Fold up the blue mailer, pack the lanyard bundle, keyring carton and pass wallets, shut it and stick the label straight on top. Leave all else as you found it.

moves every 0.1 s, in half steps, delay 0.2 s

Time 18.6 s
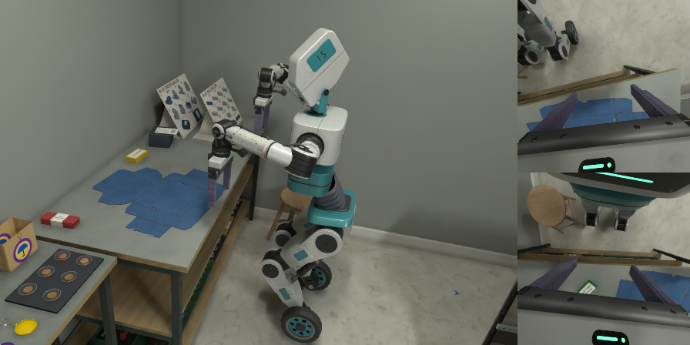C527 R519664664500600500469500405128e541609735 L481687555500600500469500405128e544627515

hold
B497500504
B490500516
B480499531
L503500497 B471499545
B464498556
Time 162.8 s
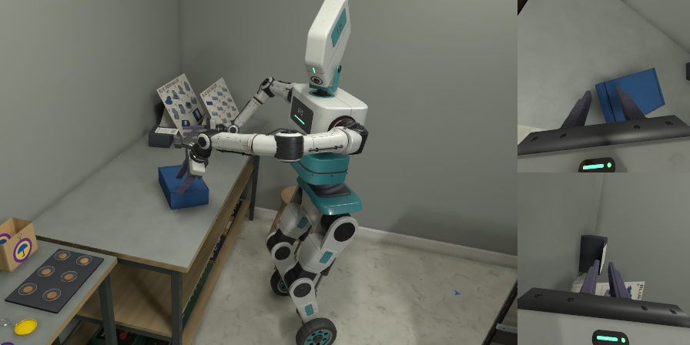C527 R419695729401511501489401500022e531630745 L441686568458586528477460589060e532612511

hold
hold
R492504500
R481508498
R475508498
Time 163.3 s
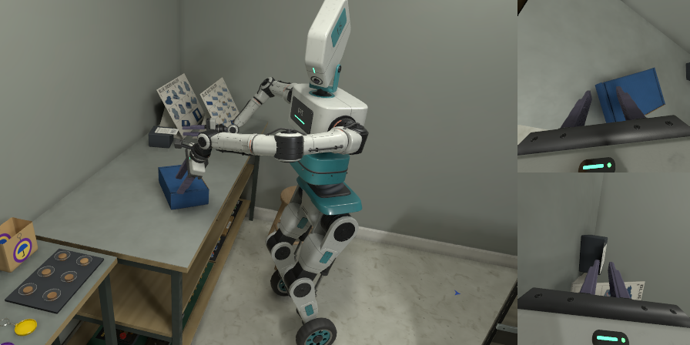C527 R419695729401510501490401500022e531630745 L441686568458586528477460589060e532612511

R473504500
R474502502
R471504501e483508490
R471504499
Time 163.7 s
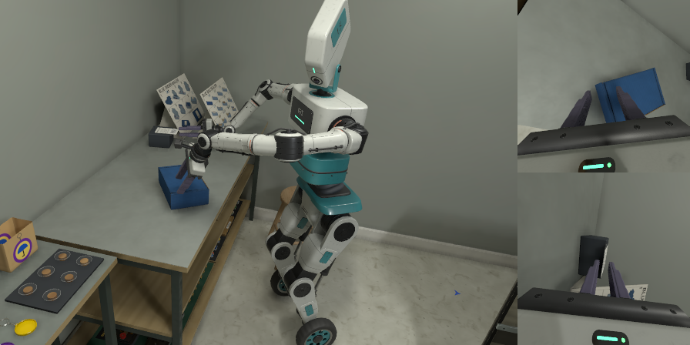C527 R412696729401510501490401500022e528634743 L441686568458586528477460589060e532612511

R473502500
R486502501
hold
R500500498
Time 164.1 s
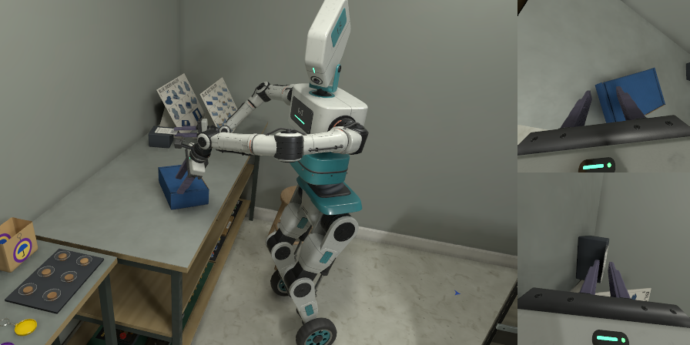C527 R407697729401510501490401500022e525635741 L441686568458586528477460589060e532612511

hold
R500500500500500500478
R500500500
hold
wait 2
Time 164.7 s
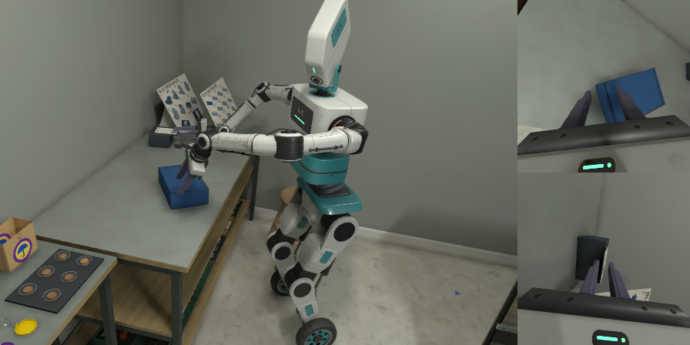C527 R407697729401510501490401500016e525636741 L441686568458586528477460589060e532612511

hold
hold
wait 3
R510498500 L485490524491498515460
R518490500 L473480550482496527460
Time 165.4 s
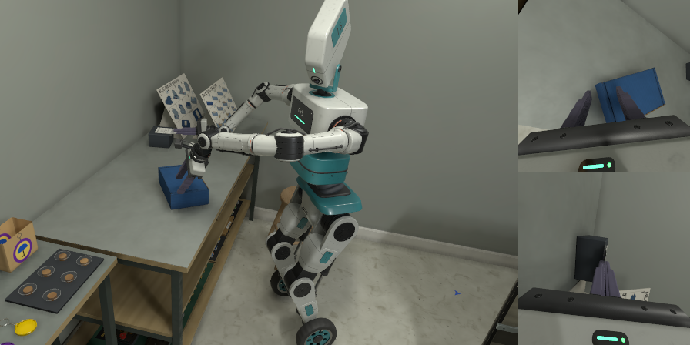C527 R407696729400510501490400500000e525636741 L441686568458586528477460589060e532612511

R529482499 L473472564479494532460
R527474502 L473474558481494531460
R531466499 L482484535488498519468
R535460491 L494494510496498507500
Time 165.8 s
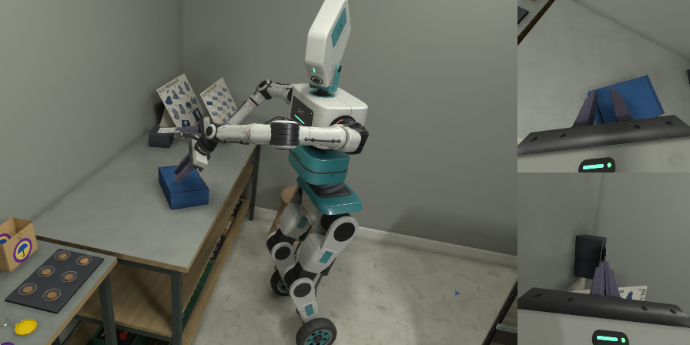C527 R412693729401510501490401500000e528631743 L435681580439578515482468593020e527604520

R529464468501498504500 L500498498
R519474442502496510500
R508484414501494514500
R502490392502494516500
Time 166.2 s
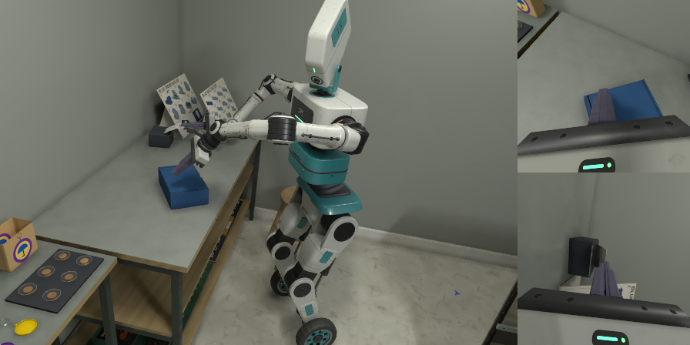C527 R418686724400509500491400499000e532626746 L435680581436576512482470594000e527603522

R506490383502492516500
R510490382504492516500
R515488383504490517500e462542470
R518488382504488516500
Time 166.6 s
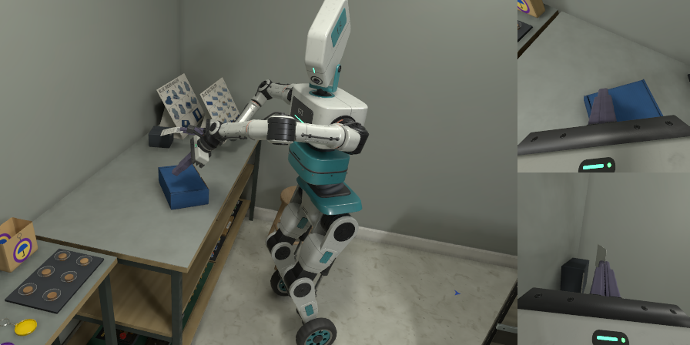C527 R420683697400496495504400497000e526636741 L434680581436576513482470594000e527603522

R520488382503488514500
R525494383505486511500
R527496384506484507500
R530500386504484501500
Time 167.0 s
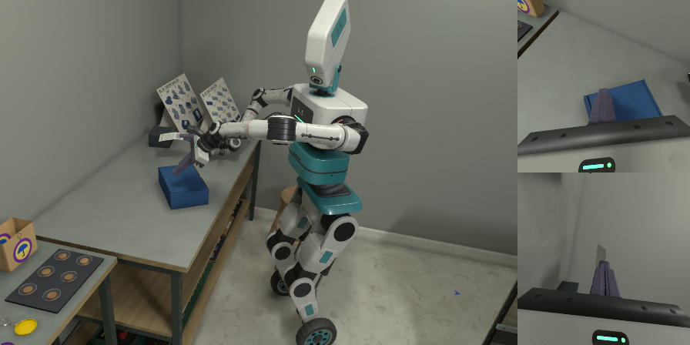C527 R424681671402486485515401495000e518645734 L434680581436576513482470594000e527603522

R530504386504484493500e473524467
R528508386503484487500e471520466
R530510386502484485500e472522462
R534510385502486481500e473524457
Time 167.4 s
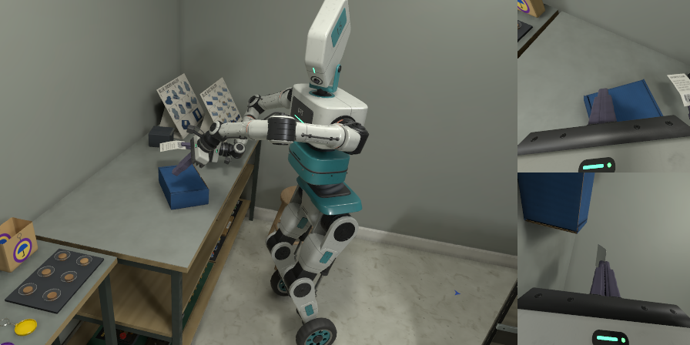C527 R430681649404489475513401493000e515650729 L434680581436576513482470594000e527603522

R538508388499488480500e472524453
R543506391499488478500e471524449
R547506396499488478500e473522447
R545502407499490480500e476520446
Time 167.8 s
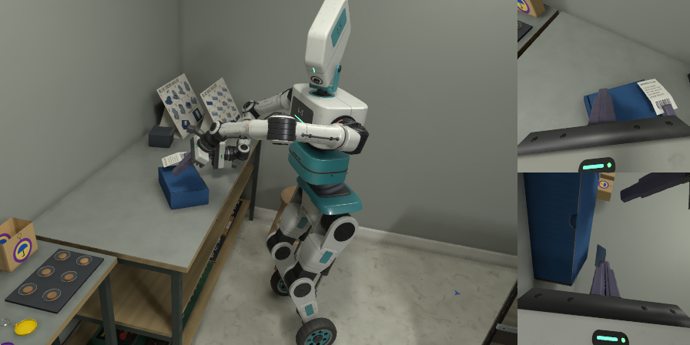C527 R438683624406502466500400494000e508655719 L434680581436576513482470594000e527603522

R529500441499494486500
R511500477
R503500495
hold
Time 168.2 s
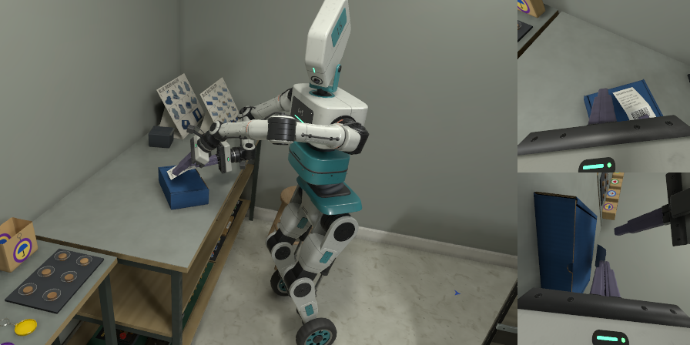C527 R446684608409514460487401494000e503660708 L434680581436576513482470594000e527603522

hold
R498508499 L492508525
R497516497 L481518550
R500522498 L477522559500502500500
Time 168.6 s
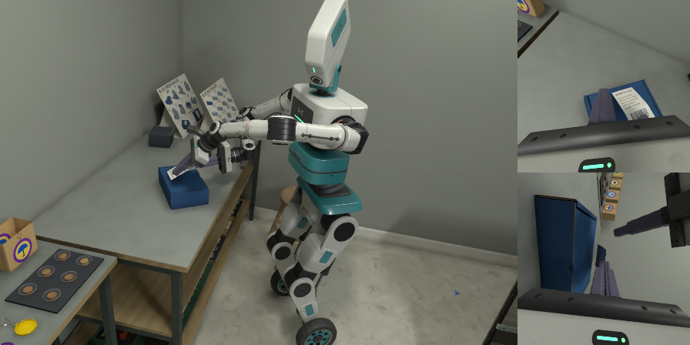C527 R446684607409514460488401495000e503660708 L434680583436576513482469594000e526604523

R502524501 L477520557
R506522501 L480518554e480516552
R505522503 L481520550e483516549
R505522503 L486526536e487520538
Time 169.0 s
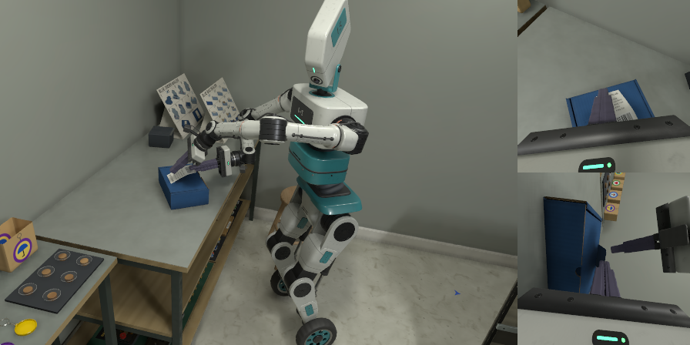C527 R446689607409514460488401495000e505662707 L429685595437576513483470594000e520609535

R507520502 L491530523
L495532512
L498534507
R500500500 L500530502
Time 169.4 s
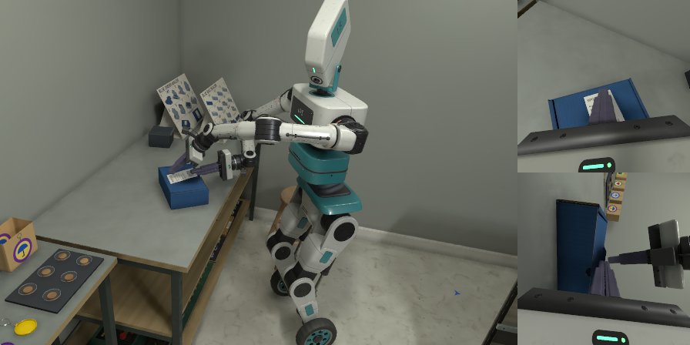C527 R447693608409514460488401495000e506664707 L427691601437576513483470594000e518613542

L500524502
L500514500
hold
hold
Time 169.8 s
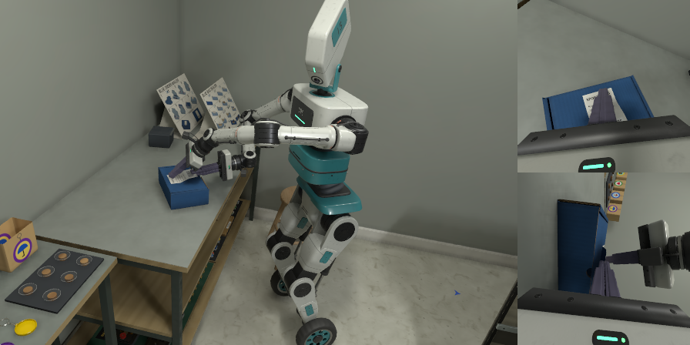C527 R447693608409514460488401495000e506664707 L427695602436576513483469594000e518616542

R502498500500500500512 L500514500
R502496500
R502494500
R505494503 L500516500
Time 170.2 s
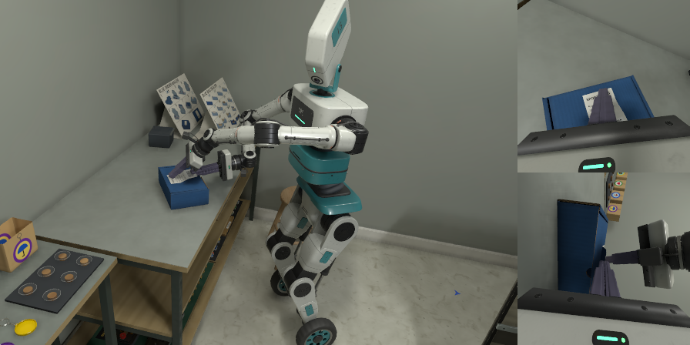C527 R447693608409514460488401494000e506664707 L427695602436576513483469594000e518616542

R517494510
R532494521500500500500 L500514498
R540494527 L496502493
R539490532e512488532 L492490485
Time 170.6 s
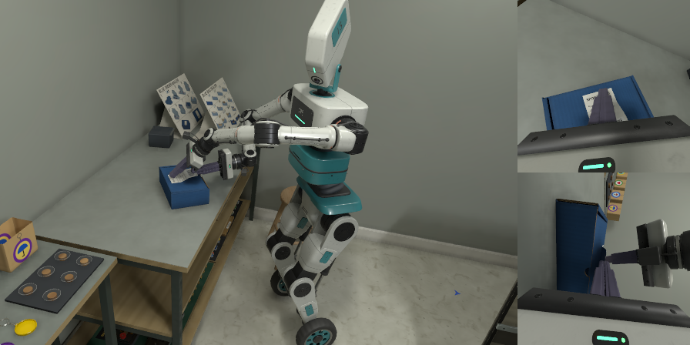C527 R448692609409514461487401494000e506663708 L428695603436576514484469594000e518616542

R509488545 L520486507
R485484555 L542494519
R474480564 L532516515
R471480565 L512530505e499510504
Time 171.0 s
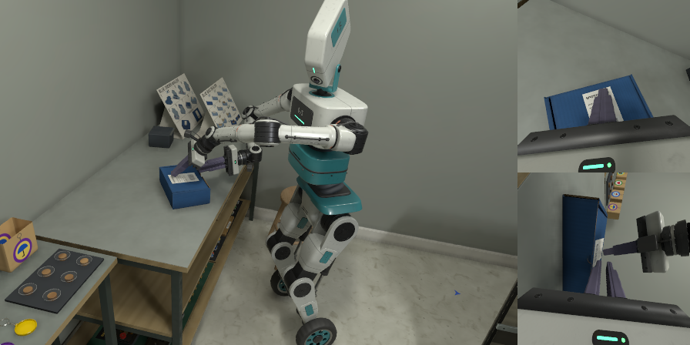C527 R452690619409514460487401494012e510658718 L432693604436576513483469594000e518614541

R469482565 L502524501
R469482565 L502516500
R470478561 L502502500
R476470551 L507486502
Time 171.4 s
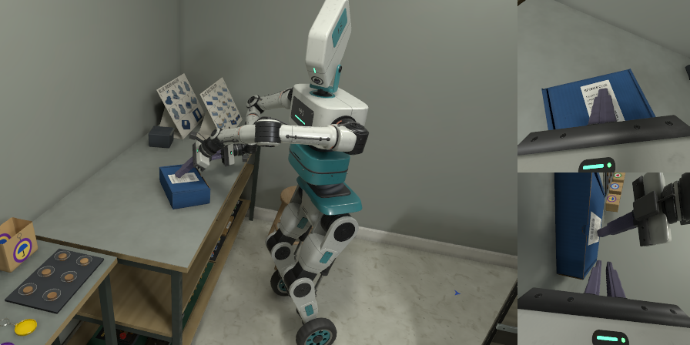C527 R447686632409514460487401494012e513651727 L433695604435575513483469594000e518614541

R484456535 L528486512
R491446521 L544494518
R495440512 L532516515
R496444509 L512530505e498510507
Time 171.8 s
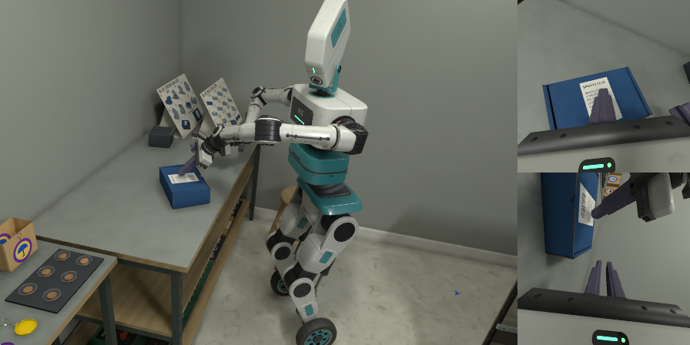C527 R442678642409514460487401494012e518641736 L437694606436576513483469594000e518612540

R497466505 L502526501
R497490503 L500516502
L500500502
L505484503
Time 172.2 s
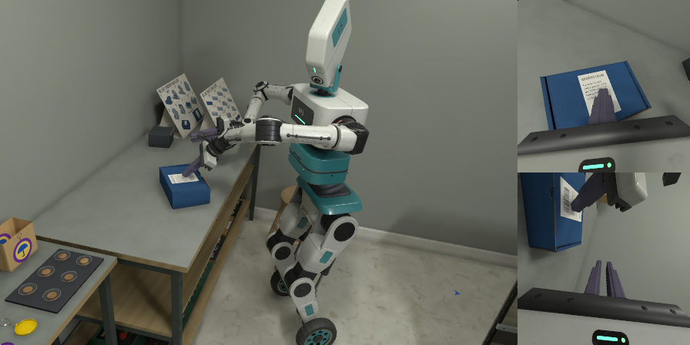C527 R442668643409514460487401494012e521634739 L440696607435575513483469594000e518613541

L526484512
R502498500 L544494518
L532518513
L509534504
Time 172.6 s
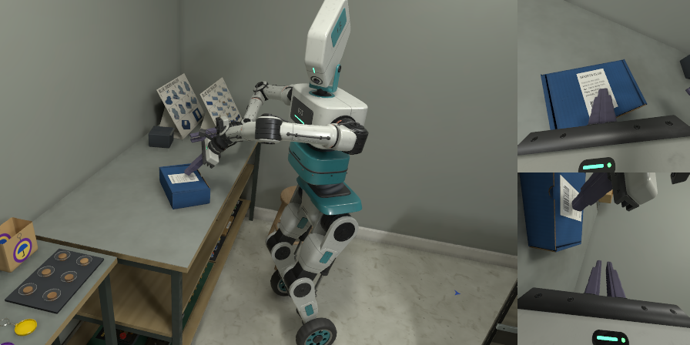C527 R441668643409514460487401494012e521635739 L443693609436576513483469594000e518611540

L500528502e498512507
L500516502
L502492501
L502468501
